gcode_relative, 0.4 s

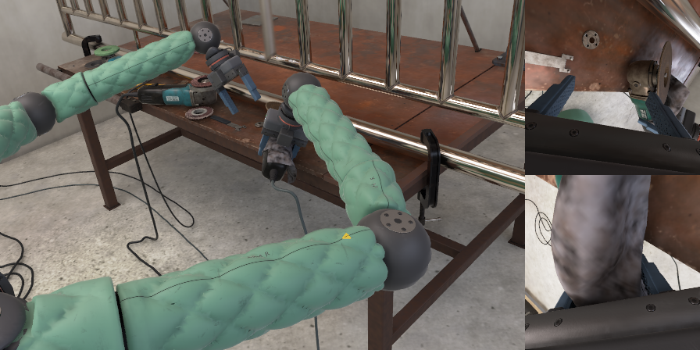R 852 106 41, -5 47 -88, 61 -69 -40, 64. L 946 319 93, 9 -54 -84, 11 -83 54, 100. Camera 81 -756 678, 55 66 -51, 72 -68 -11

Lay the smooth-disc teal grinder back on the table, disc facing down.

T1 G91 G1 X-10.4 Y13.9 Z1.6 A7.8 B7.6 C-9.0 S54.2
T2 G91 G1 X-19.6 Y-21.3 Z8.2 A-15.8 B-1.1 C2.8 S100.4
